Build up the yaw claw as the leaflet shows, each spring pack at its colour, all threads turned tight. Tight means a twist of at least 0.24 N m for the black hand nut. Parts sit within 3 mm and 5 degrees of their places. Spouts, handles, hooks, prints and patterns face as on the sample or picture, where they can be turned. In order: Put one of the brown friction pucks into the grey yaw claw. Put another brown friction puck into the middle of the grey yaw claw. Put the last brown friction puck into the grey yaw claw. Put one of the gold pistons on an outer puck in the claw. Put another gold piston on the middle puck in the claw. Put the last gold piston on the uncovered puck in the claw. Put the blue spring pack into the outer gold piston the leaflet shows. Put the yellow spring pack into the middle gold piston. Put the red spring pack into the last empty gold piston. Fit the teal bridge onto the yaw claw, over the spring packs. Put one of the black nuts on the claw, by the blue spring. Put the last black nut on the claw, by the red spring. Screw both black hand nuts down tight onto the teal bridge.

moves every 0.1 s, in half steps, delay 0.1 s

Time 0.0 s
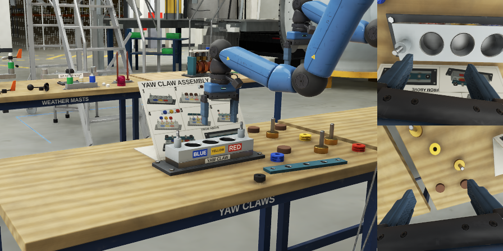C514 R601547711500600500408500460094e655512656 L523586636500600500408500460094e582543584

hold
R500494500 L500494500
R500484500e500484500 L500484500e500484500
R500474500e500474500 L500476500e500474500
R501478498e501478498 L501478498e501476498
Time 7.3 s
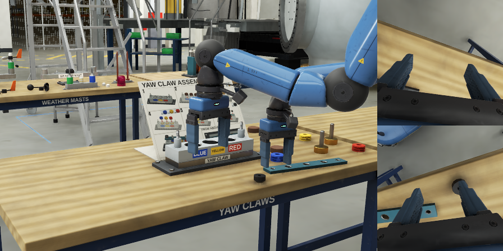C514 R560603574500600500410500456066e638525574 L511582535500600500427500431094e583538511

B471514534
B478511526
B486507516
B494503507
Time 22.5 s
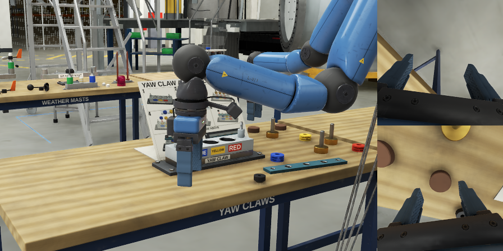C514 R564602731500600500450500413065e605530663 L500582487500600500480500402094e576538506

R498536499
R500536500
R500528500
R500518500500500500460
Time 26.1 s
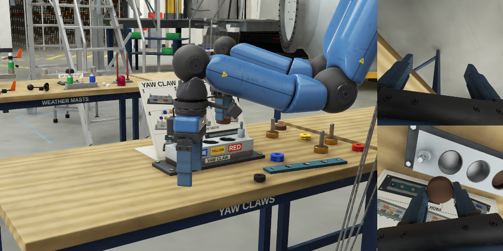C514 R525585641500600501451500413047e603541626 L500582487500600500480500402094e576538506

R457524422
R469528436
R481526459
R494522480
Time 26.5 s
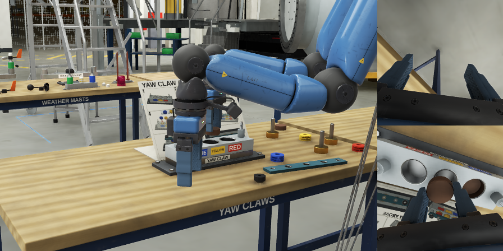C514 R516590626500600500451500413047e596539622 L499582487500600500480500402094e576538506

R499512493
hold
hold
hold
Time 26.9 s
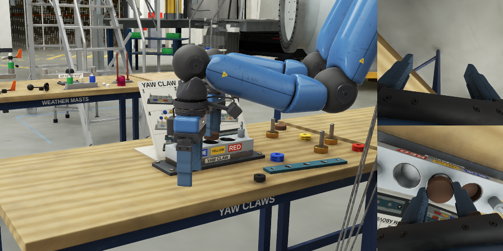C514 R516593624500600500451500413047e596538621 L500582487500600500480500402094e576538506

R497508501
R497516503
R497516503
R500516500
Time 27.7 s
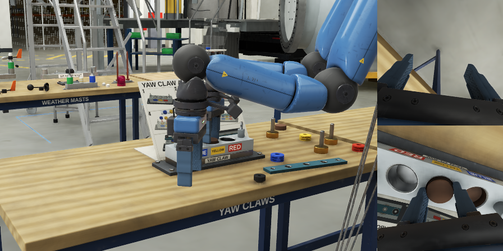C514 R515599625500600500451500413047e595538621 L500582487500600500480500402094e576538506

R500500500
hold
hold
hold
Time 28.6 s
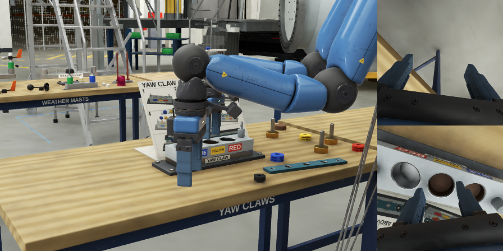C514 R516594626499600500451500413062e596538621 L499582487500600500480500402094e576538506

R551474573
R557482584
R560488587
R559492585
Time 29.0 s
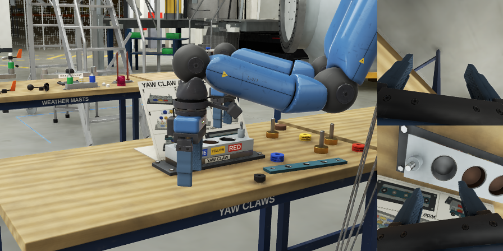C514 R527589642499600500451499413065e604541625 L500582487500600500480500402094e576538506

R559494585501500498500
R559494585
R558496587
R558496587
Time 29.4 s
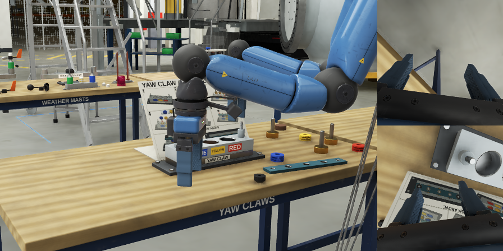C514 R540587661500600500451499413065e612543628 L500582487500600500480500402094e576538506

R560498587
R558498587
R558498587
R558498587
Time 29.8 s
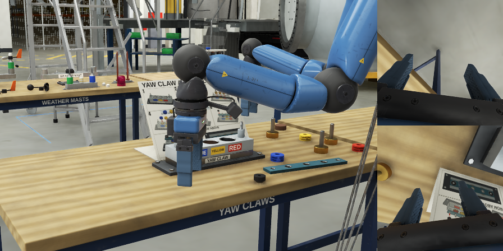C514 R554587680500600499451499413065e615543631 L500582487500600500480500402094e576538506

R556502588
R556504588
R556506586
R557508588
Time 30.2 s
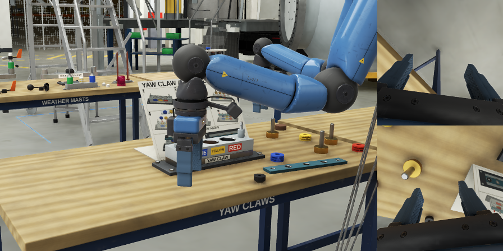C514 R566587699500600499451499413065e616542637 L500582487500600500480500402094e576538506

R556512588
R554514587
R553518589
R554520587
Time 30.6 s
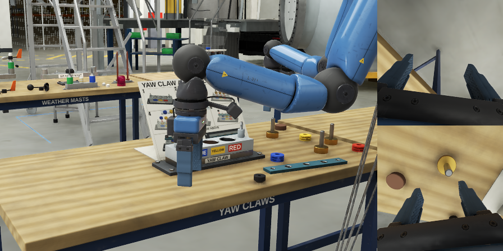C514 R579590719500600499451499413065e616540647 L500582487500600500480500402094e576538506

R553524584
R547528582
R539532570
R531532553
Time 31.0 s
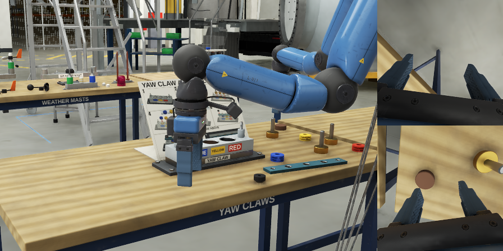C514 R590596737500600499451499413065e616535660 L500582487500600500480500402094e576538506

R519528532
R509520515
R502510505
hold
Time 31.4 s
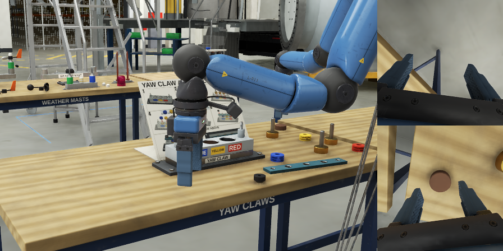C514 R594602743500600500451500413065e617530668 L500582487500600500480500402094e576538506

hold
R498514499
R496530498
R498536499
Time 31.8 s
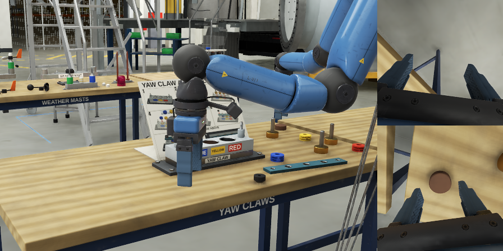C514 R594604743500600500451500413065e616530668 L500582487500600500480500402094e576538506

R499536502
R500530500
R500520500500500500460
R500510500500500500460
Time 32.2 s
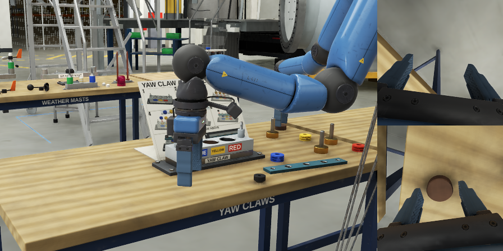C514 R594612743500600500451500413065e616529670 L500582487500600500480500402094e576538506

R500504500500500500460
hold
R500500500500500500460
R500500500500500500490
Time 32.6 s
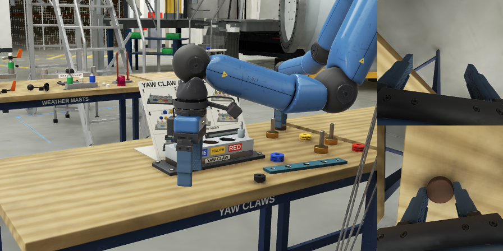C514 R593613743500600500451500413048e615528671 L500582487500600500480500402094e576538506

R500500500500500500490
R500500500500500500490
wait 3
R501480498
R498460495
R490442478
R479430458
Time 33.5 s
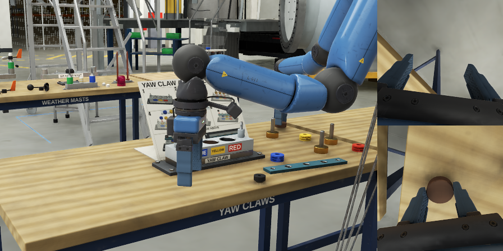C514 R593609743500600500451500413047e616529669 L500582487500600500480500402094e576538506

R470432439
R463440425
R457450418
R454458416
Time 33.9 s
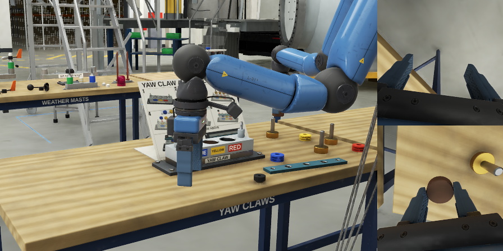C514 R587594731500600500451500413047e616536656 L500582487500600500480500402094e576538506

R450466415
R449470412
R449474412
R446476413
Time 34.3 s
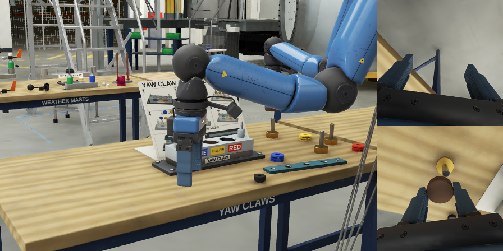C514 R576586712500600500451500413047e616541644 L500582487500600500480500402094e576538506

R444478414
R441482415
R439484414
R438486416
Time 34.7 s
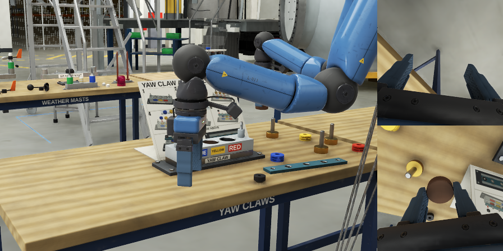C514 R564581693500600500451500413047e616543636 L500582487500600500480500402094e576538506

R438488418
R438490416
R437492415
R437494415
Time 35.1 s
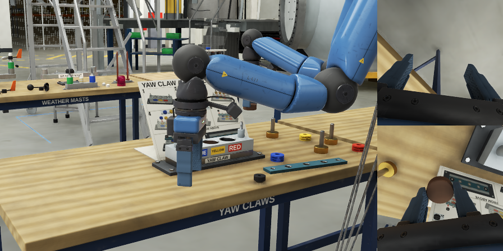C514 R551579675500600500451500413047e614543632 L500582487500600500480500402094e576538506

R438496416
R441496415
R445498411
R452504409
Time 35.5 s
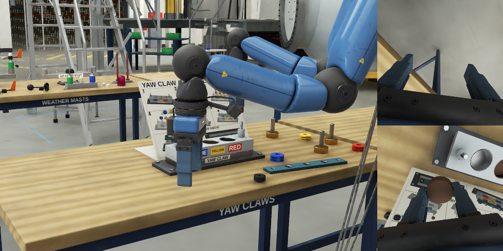C514 R537578656501600500451500413047e608542629 L500582487500600500480500402094e576538506

R467520411
R482538420
R494552445
R501558472499502502500
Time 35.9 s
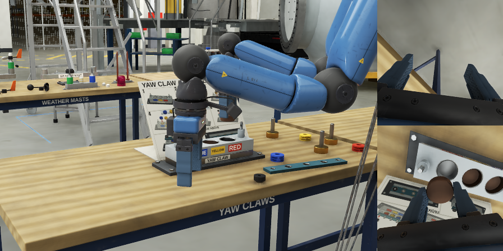C514 R529582637501600500451500413047e606542624 L499582487500600500480500402094e576538506

R502546490
R503530499500500500500
R502514501
hold
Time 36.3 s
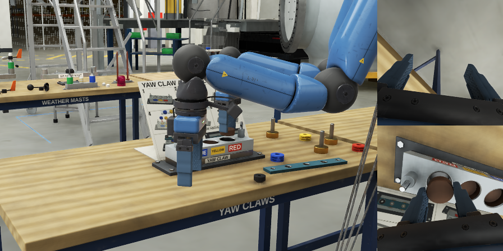C514 R529592634500600500450500413047e608542623 L500582487500600500480500402094e576538506

hold
hold
hold
R500506500
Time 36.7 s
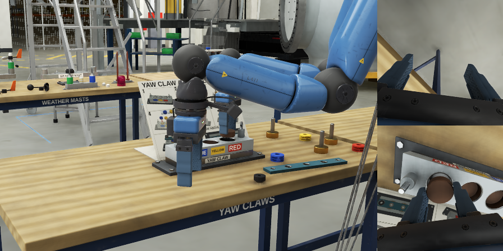C514 R530593633500600500450500413047e608542623 L500582487500600500480500402094e576538506

R500514500
R502516501
R502516501
R500514500
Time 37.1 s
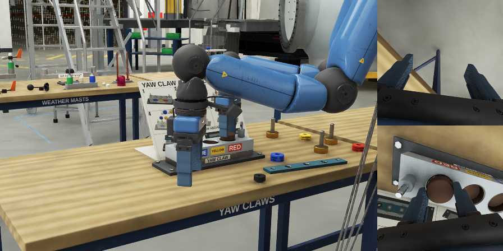C514 R530596634500600500450500413047e609543623 L500582487500600500480500402094e576538506

R500512500500500500510
R500508500500500500509
hold
R500500500
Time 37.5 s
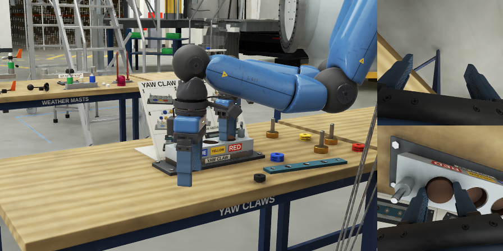C514 R530599634500600500450500413047e609543623 L500582487500600500480500402094e576538506

hold
hold
hold
hold
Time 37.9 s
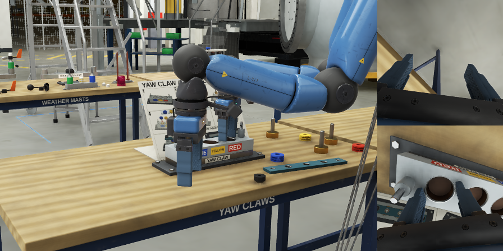C514 R530599634500600500450500413056e609543623 L500582487500600500480500402094e576538506

hold
R500482500500500500483
R500466504
R500456524
R503454549
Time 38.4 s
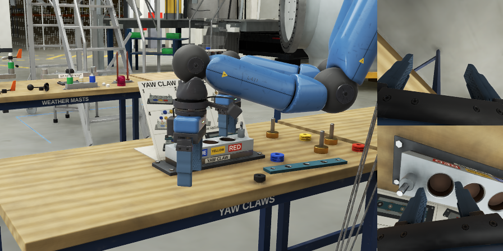C514 R530594635500600500450500413045e608542623 L500582487500600500480500402094e576538506

R511470575
R523488591500500500500
R541498592
R554502587
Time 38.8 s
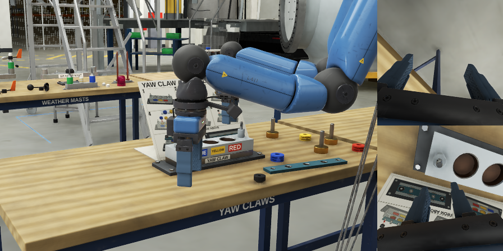C514 R533588652500600500450500413039e608542627 L499582487500600500480500402094e576538506

R563502580
R566500575
R568500574
R568498574
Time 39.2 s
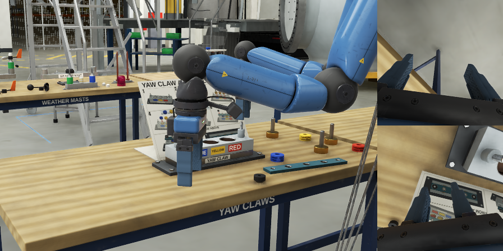C514 R547589669500600499450499413039e614543629 L500582487500600500480500402094e576538506

R568498574
R567498575
R566496579
R563496580
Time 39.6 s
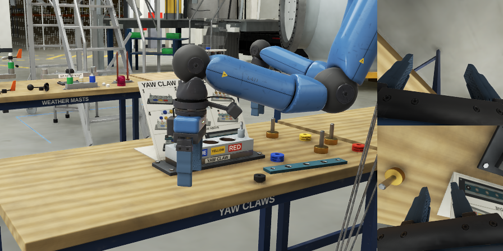C514 R562588686500600499450499413039e619544631 L500582487500600500480500402094e576538506

R560498578
R557500575
R547506567
R536514553
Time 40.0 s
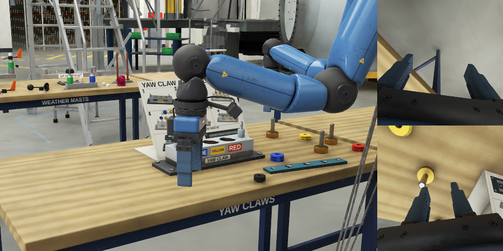C514 R575588703500600500450499413039e619543636 L500582487500600500480500402094e576538506

R522518534
R511516516
R502510505
R500502500
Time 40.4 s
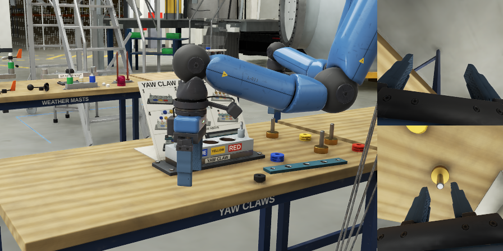C514 R580592709500600500450500413039e619542640 L500582487500600500480500402094e576538506

hold
hold
R500514500
R498530499
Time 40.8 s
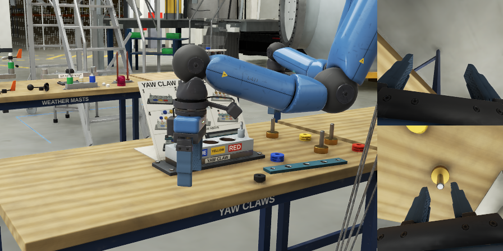C514 R580592709500600500450500413039e619542640 L500582487500600500480500402094e576538506

R498542499
R500550500
R500548500
R500538500
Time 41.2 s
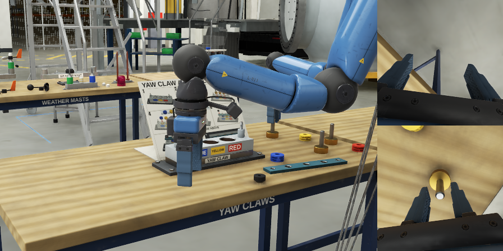C514 R579602709500600500450500413039e619542640 L500582487500600500480500402094e576538506

R500526500
R500518500500500500461
R500510500
hold
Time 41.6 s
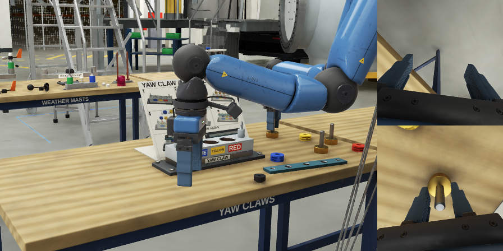C514 R579608709500600500450500413039e619542640 L500582487500600500480500402094e576538506

R500500500
hold
hold
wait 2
R499482497
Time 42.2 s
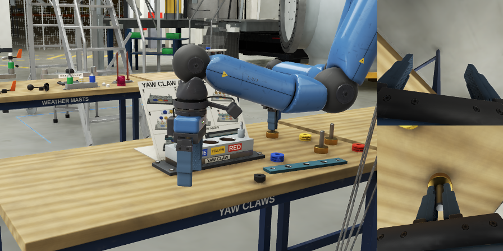C514 R579608709500600500450500413015e619542640 L500582487500600500480500402094e576538506

R496462489
R481448468
R468440443
R457444424
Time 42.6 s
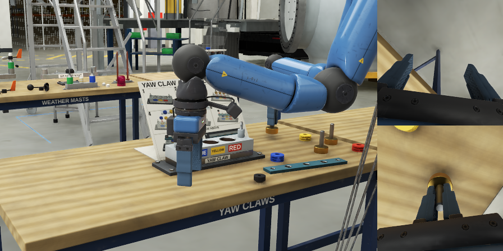C514 R577602706500600500450500413015e620543638 L500582487500600500480500402094e576538506

R449454417
R442462418
R437466420
R434474421
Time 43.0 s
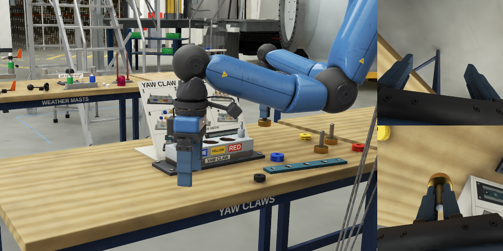C514 R567591689500600500450500413015e620544631 L500582487500600500480500402094e576538506

R431478424499500502500
R425480426
R424484425
R421488426
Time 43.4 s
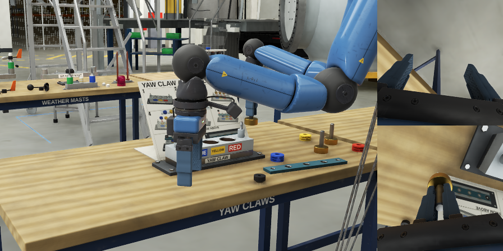C514 R551587672500600500450500413015e617544629 L500582487500600500480500402094e576538506

R420490428
R421492426
R424492425
R425492421
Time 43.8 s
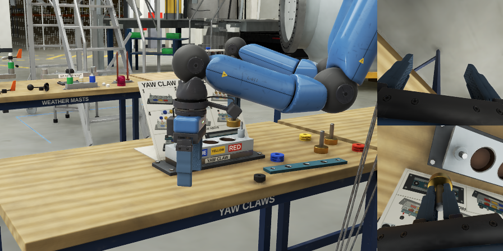C514 R534585656500600500450500413015e608542628 L499582487500600500480500402094e576538506

R428492420
R431494418
R434494417
R438496416
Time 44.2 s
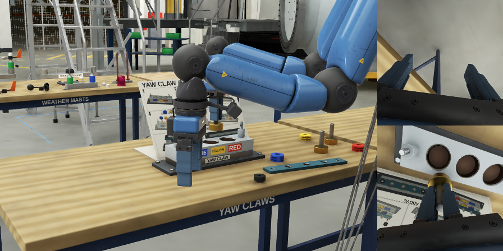C514 R518584638500600500450500413015e596538626 L499582487500600500480500402094e576538506

R442500418
R449504427
R458508440
R475512463
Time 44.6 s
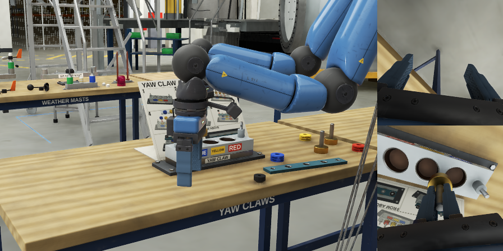C514 R505585621500600500450500413015e585533620 L499582487500600500480500402094e576538506

R488512482
R496506494
hold
hold
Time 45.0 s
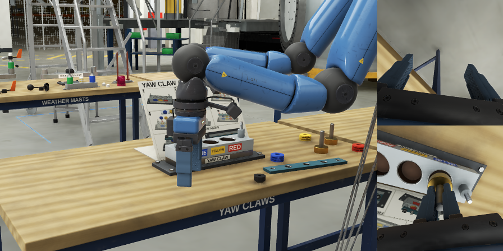C514 R501588615500600500450500413015e582531618 L499582487500600500480500402094e576538506

hold
hold
hold
R500504500
R499510502
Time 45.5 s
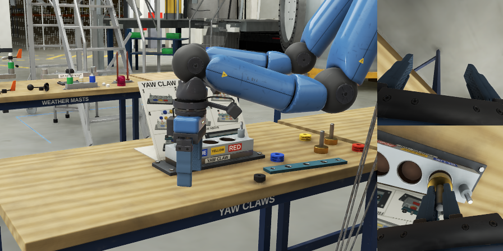C514 R501588615500600500450500413015e582531618 L499582487500600500480500402094e576538506

R499512502
R500512500
R500512500
R501512498
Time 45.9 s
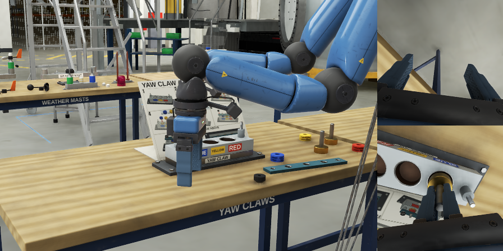C514 R501592615500600500450500413015e581531618 L499582487500600500480500402094e576538506

R500512500
R500510500500500500516
R502506501
R502502501
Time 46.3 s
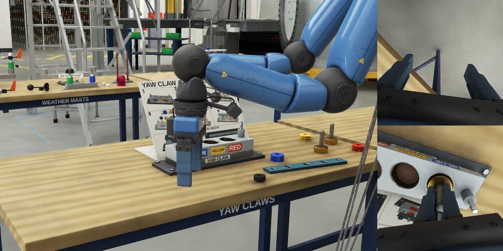C514 R501595615500600500450500413015e581530618 L499582487500600500480500402094e576538506

hold
hold
hold
hold
